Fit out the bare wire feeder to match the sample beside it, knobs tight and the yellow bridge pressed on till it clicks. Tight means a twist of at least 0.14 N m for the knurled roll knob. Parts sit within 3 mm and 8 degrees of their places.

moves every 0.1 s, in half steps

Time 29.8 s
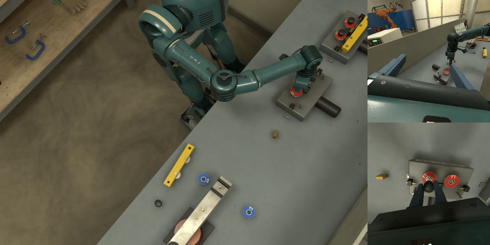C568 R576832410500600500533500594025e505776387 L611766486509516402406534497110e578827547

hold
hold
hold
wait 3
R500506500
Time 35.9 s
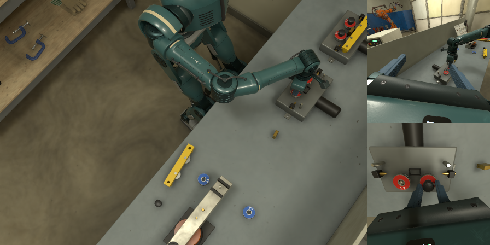C568 R576838410500600500455500411032e505778387 L611766486509516402406534497110e578827547

R500502500500390500500
R500502500500388500500
R500500500500388500500
R500500500501388498500
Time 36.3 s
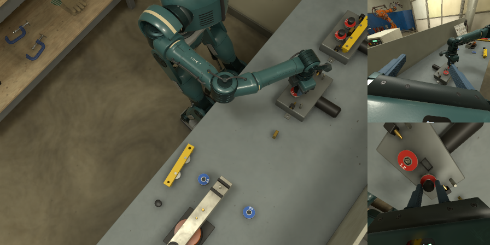C568 R576838410500600499547499412032e505778387 L611766486509516402406534497110e578827547

R500500500503388499500
R500500500502390501500
R500500500500390500500
R500500500500388500500
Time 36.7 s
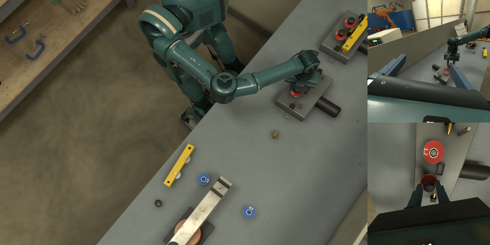C568 R576838410500600500598500478032e505779387 L611766486509516402406534497110e578827547

R500500500500388500500
R500500500500388500500
R500500500500388500500
R500500500500390500500
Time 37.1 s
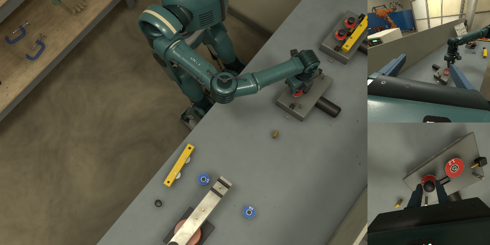C568 R576838410500600500581500559032e505779387 L611766486509516402406534497110e578827547

R500500500502390501500
R500500500502396501500
R500500500500436500500
R499500502500478500500
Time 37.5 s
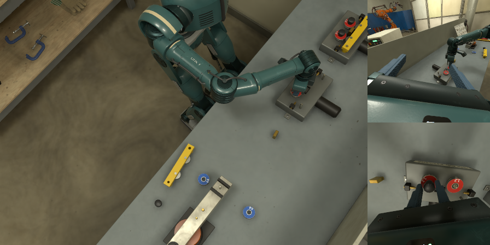C568 R576838410500600500533500594032e505779387 L611766486509516402406534497110e578827547

hold
hold
R500500500500512500485
R503500499500530500500
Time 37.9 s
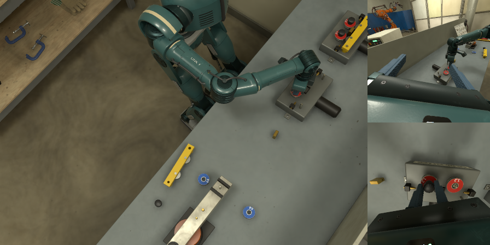C568 R576838410500600501539499592026e505779387 L611766486509516402406534497110e578827547

R503500499500564500500
R501500498498596499500
R501500498498610499500
R501500498498612499500
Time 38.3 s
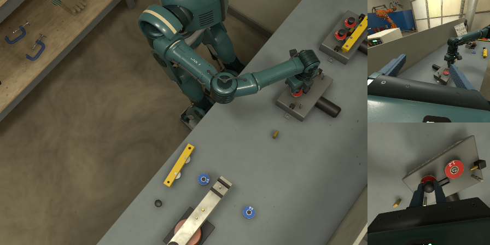C568 R576838410500600501590499544025e505779387 L611766486509516402406534497110e578827547

R499500497499612502500e502490501
R499500497499612502500
R499500497497612501500
R497500496497612501500
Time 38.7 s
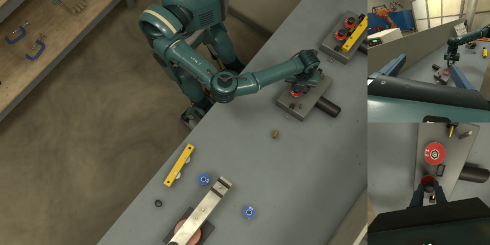C568 R576838410501600501592499461025e505778387 L611766486509516402406534497110e578827547

R497500496499610502500
R497500496499610502500
R497500498499612502500
R497500498499612502500
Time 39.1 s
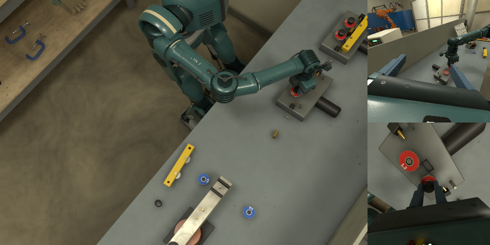C568 R577838410501600500542500409025e505778387 L611766486509516402406534497110e578827547

R497500498499612502500
R496500500499612502500
R496500500499612502500
R496500500501612503500
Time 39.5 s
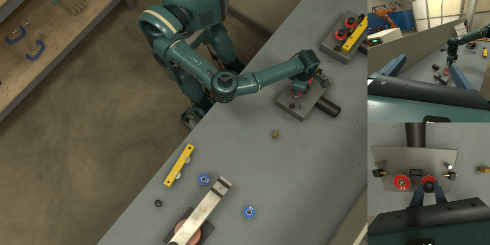C568 R577838410501600500449500414025e505778387 L611766486509516402406534497110e578827547

R496500500501612503500
R495500502501610503500
R496500503499610502500
R496500503499612502500
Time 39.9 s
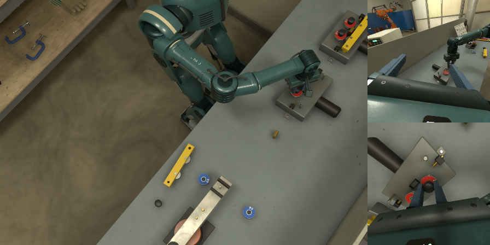C568 R576838409500600499402500482025e505778387 L611766486509516402406534497110e578827547

R496500503502612501500
R498500503502610501500
R498500503499610502500
R499500502500604500500
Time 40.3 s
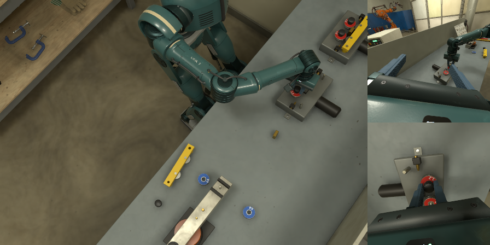C568 R576838410500600499421500562025e505778387 L610766486509516402406534497110e578827547

R499500502502564501500
R499500502502522501500
hold
hold
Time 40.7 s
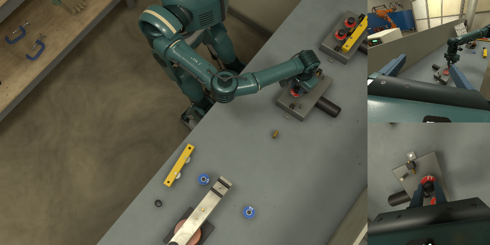C568 R576838410500600500434500576025e505778387 L611766486509516402406534497110e578827547

R501500503500488500510
R501500503500470500507
R500500500502438501500
R499500497502406501500
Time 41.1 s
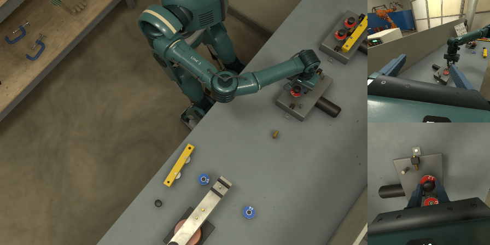C568 R576838410500600500412500548032e505778387 L611766486509516402406534497110e578827547

R501500498500392500500
R500500500500388500500
R500500500500388500500
R500500500500388500500
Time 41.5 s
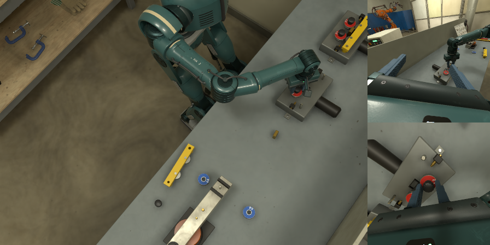C568 R576838410500600499406500466032e505778387 L611766486509516402406534497110e578827547

R500500500502388501500
R500500500502388501500
R500500500500388500500
R500500500501390498500
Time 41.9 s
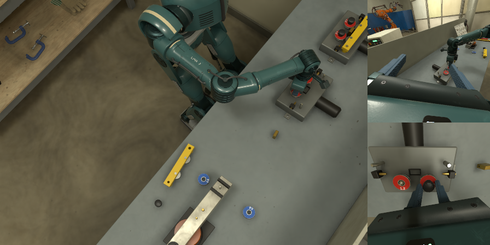C568 R576838410500600499465499406032e505778387 L611766486509516402406534497110e578827547

R500500500501390498500
R500502500500388500500
R500500500500388500500
R500500500500388500500
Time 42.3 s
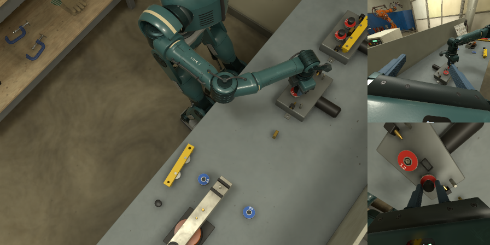C568 R576838410501600500547499412032e505779387 L611766486509516402406534497110e578827547

R500500500500388500500
R500500500502390501500
R500500500502390501500
R500500500500388500500
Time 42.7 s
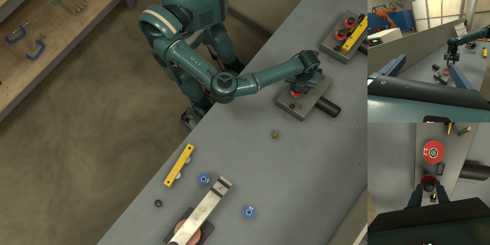C568 R576838410500600500597500478032e505779387 L611766486509516402406534497110e578827547

R500500500500388500500
R500500500500388500500
R500500500500388500500
R500500500502390501500
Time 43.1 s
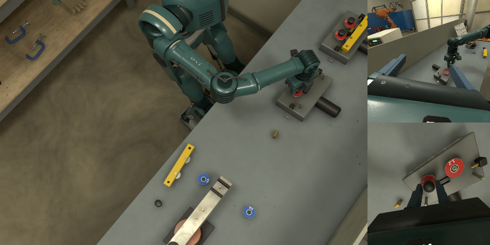C568 R576838410500600500581500559032e505779387 L611766486509516402406534497110e578827547

R500500500502390501500
R499500502500396500500
R499500502500436500500
R500500500500478500500
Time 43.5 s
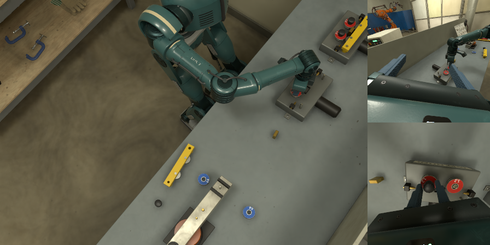C568 R576838410500600500533500594032e505779387 L611766486509516402406534497110e578827547

hold
hold
R500500500500512500485
R500500500500530500500
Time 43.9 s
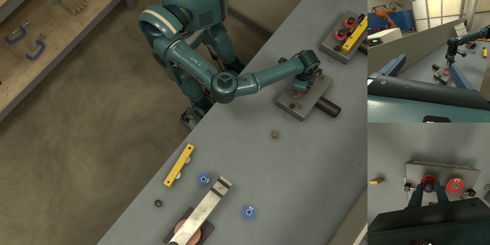C568 R576838410500600500536500593031e505779387 L611766486509516402406534497110e578827547

R500500500500564500500
R501500498500594500500
R501500498500608500500
R501500498498612499500
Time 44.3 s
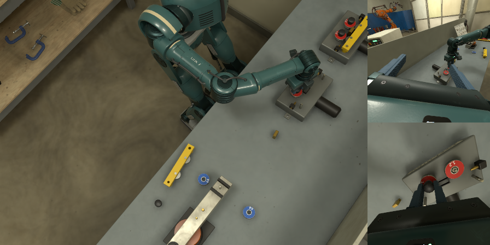C568 R576838410500600501590500545025e505779387 L611766486509516402406534497110e578827547

R499500497498612499500
R499500497500612500500e501490498
R499500497499612502500
R499500497497612501500
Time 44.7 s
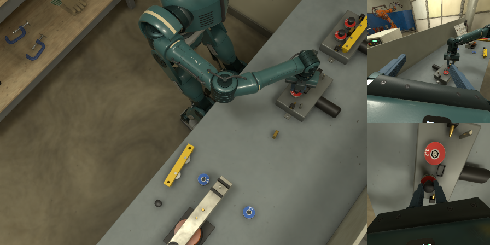C568 R576838410501600500592500462025e505778387 L611766486509516402406534497110e579827547

R499500497497612501500
R497500498499612502500
R497500498499612502500
R497500498499612502500
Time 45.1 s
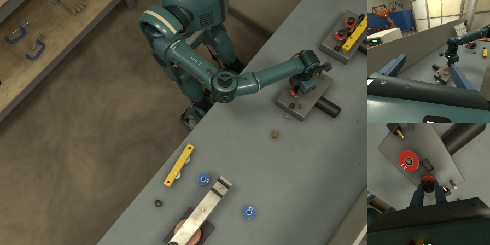C568 R576838410501600500531500405025e505778387 L611766486509516402406534497110e579827547

R497500498499612502500
R497500498499610502500
R496500500499610502500
R496500500499612502500
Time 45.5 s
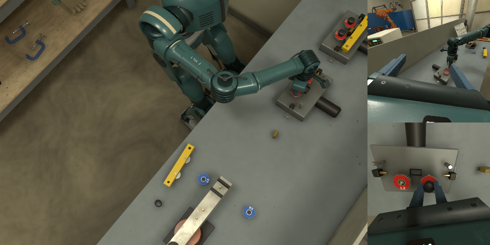C568 R576838410501600500449500414025e505778387 L611766486509516402406534497110e579827547

R496500500499612502500
R496500500499612502500
R497500501501612503500
R497500501501612503500
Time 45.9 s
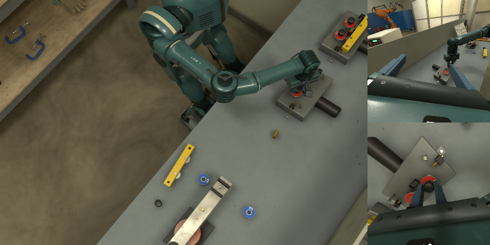C568 R576838410500600500402500482025e505777387 L611766486509516402406534497110e579827547

R497500501499610502500
R497500501499610502500
R499500502499612502500
R499500502499604502500
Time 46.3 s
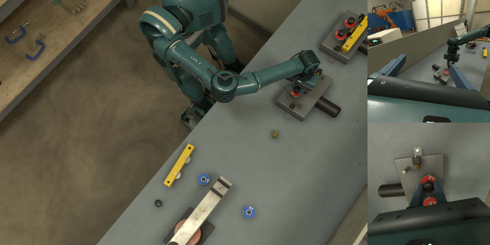C568 R576838410500600500421500562025e505777387 L611766486509516402406534497110e579827547

R499500502502564501500
R499500502502522501500
hold
hold
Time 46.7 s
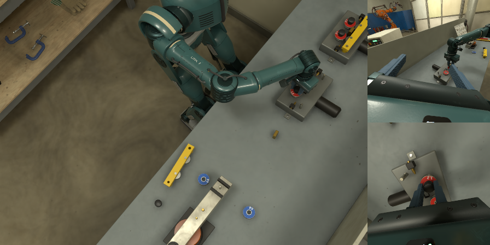C568 R576838410500600500434500576025e505777387 L611766486509516402406534497110e579827547

R499500502502488501510
R499500502502470501507
R500500500500438500500
R501500498500406500500
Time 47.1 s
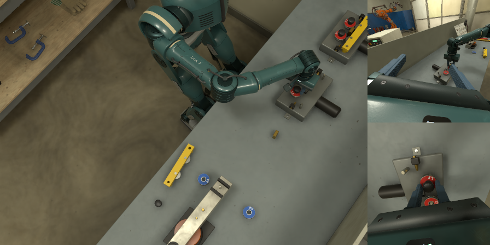C568 R576838410500600500417500556032e505777387 L611766486509516402406534497110e579827547

R500500500500392500500
R500500500500388500500
R500502500500388500500
R500502500500388500500
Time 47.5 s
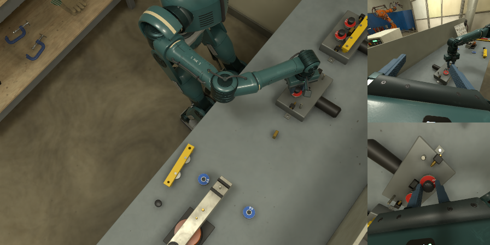C568 R576838410500600500406500465032e505778387 L611766486509516402406534497110e579827547

R500500500502388501500
R500498500502390501500
R500500500500390500500
R500500500500388500500
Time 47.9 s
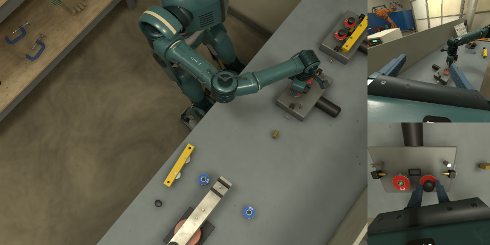C568 R576838410500600499464499407032e505778387 L611766486509516402406534497110e579827547

R500500500500388500500
R500500500501388498500
R500500500503388499500
R501500498500390500500
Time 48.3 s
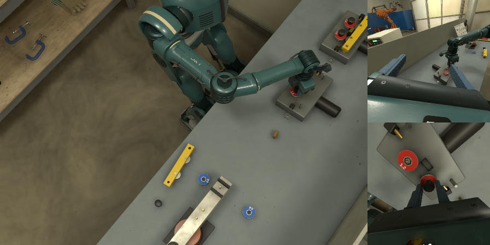C568 R576838410500600500547500412032e505779387 L611766486509516402406534497110e579827547

R501500498500390500500
R500500500500388500500
R500500500500388500500
R500500500500388500500
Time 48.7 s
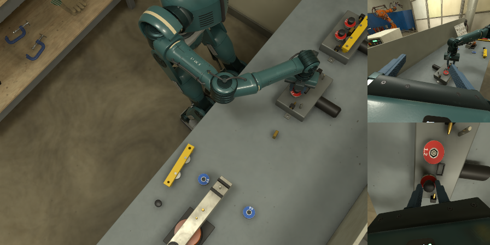C568 R576838410501600500598499478032e505779387 L611766486509516402406534497110e579827547

R500500500502388501500
R500500500502390501500
R500500500500390500500
R500500500500388500500
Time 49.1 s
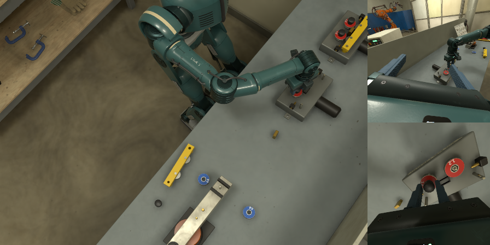C568 R576838410500600500581500559032e505779387 L611766486509516402406534497110e579827547

R500500500500388500500
R500500500500396500500
R499500502500436500500
R499500502500478500500
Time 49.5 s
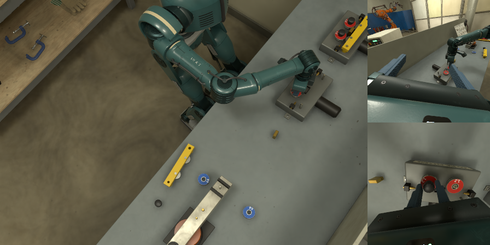C568 R576838410500600500533500595032e505779387 L611766486509516402406534497110e579827547

R500500500
hold
R500500500500504500485
R500500500500512500500
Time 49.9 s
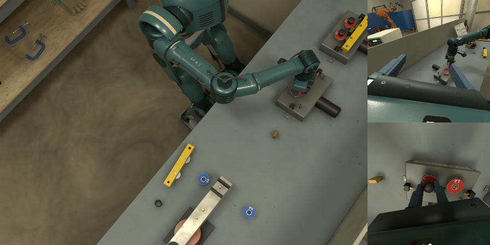C568 R576838410500600500534500594026e505779387 L611766486509516402406534497110e579827547

R500500500500528500500
R500500500500562500500
R500500500500594500500
R501500498500608500500
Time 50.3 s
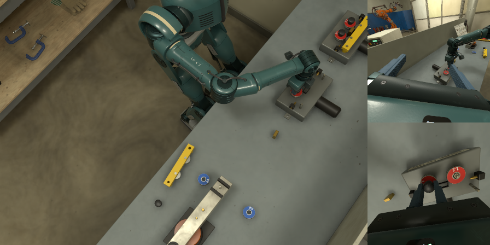C568 R576838410500600500578500563025e505779387 L611766486509516402406534497110e579827547

R501500498500612500490
R499500497500612500500
R499500497500612500500
R499500497500612500500e501490498
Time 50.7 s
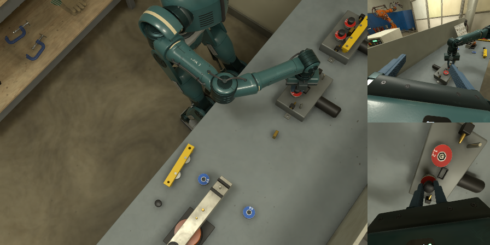C568 R576838410501600501598500482025e505780387 L611766486509516402406534497110e579827547

R499500497499612502500
R499500497499612502500
R497500498497612501500
R497500498497612501500
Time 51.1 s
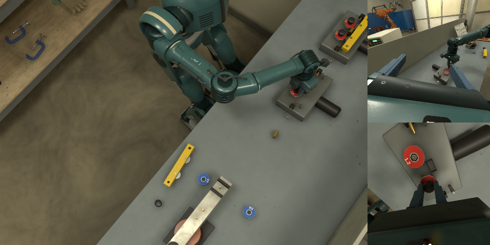C568 R576838410501600500551500414025e505778387 L611766486509516402406534497110e580827547

R497500498499612502500
R497500498499612502500
R497500498499612502500
R496500500499610502500
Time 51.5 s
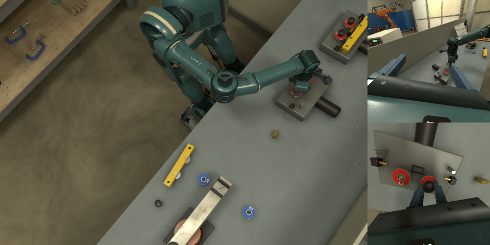C568 R576838410501600500468500405025e505778387 L611766486509516402406534497110e580827547

R496500500499610502500
R496500500499612502500
R496500500499612502500
R497500501499612502500
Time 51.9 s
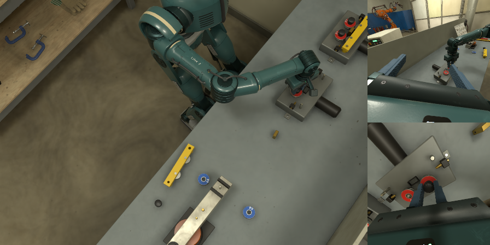C568 R576838410501600500408501462025e505778387 L611766486509516402406534497110e580827547

R497500501499612502500
R497500501499612502500
R497500501501610503500
R499500502501610503500
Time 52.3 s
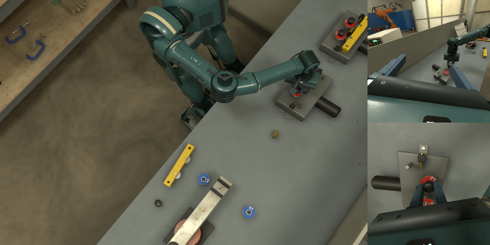C568 R576838410500600500410500544025e505777387 L611766486509516402406534497110e580827547

R499500502499604502500
R499500502500564500500
R499500502502522501500
hold
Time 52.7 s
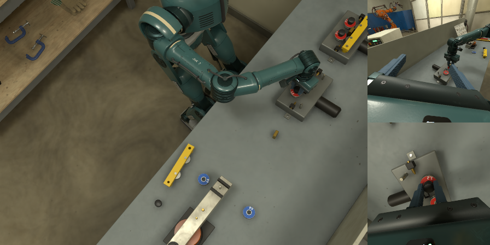C568 R576839410500600500434500576025e505777387 L611766486509516402406534497110e580827547

hold
R499500502502466501510
R499500502502430501507
R500500500500406500500
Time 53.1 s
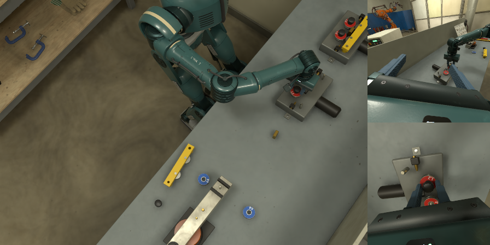C568 R576838410500600500412500548032e505778387 L611766486509516402406534497110e580827547

R501500498500392500500
R500500500500384500500
R500500500500382500500
R500502500500384500500
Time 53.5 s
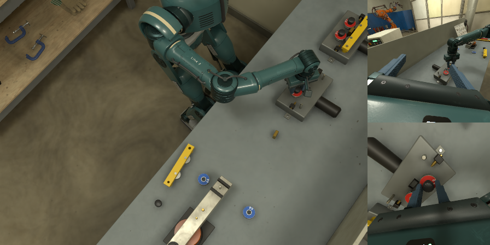C568 R576838410500600500404500473032e505778387 L611766486509516402406534497110e580827547

R501502498500384500500
R500500500502382501500
R500500500502384501500
R500500500500384500500
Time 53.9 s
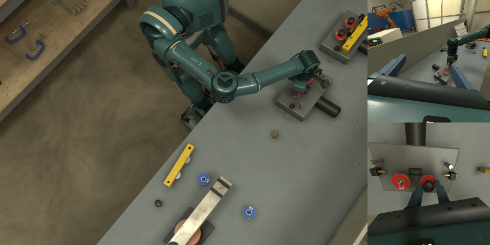C568 R576839410500600500471500404032e505779387 L611766486509516402406534497110e580827547

R500500500500382500500
R500500500500382500500
R500500500501384498500
R500500500503384499500
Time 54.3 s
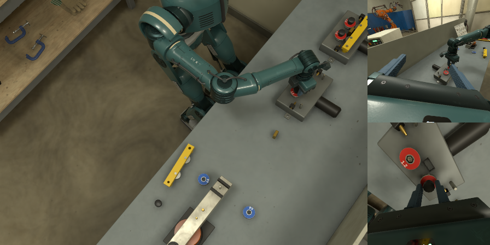C568 R576839410501600500557499418032e505779387 L611766486509516402406534497110e580827547

R500500500502384501500
R500500500500382500500
R500500500500382500500
R500500500500384500500
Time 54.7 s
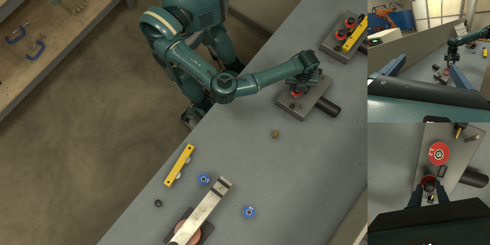C568 R576839410500600500600500493032e505779387 L611766486509516402406534497110e580827547

R500500500500384500500
R500500500500382500500
R500500500500382500500
R500500500502384501500
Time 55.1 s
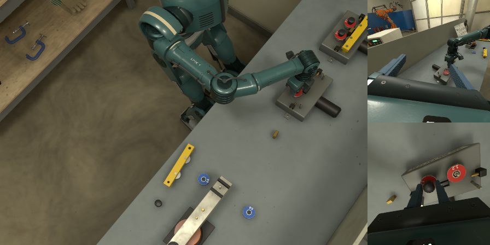C568 R576839410500600500568500574032e505780387 L611766486509516402406534497110e580827547

R500500500502392501500
R500500500500432500500
hold
hold
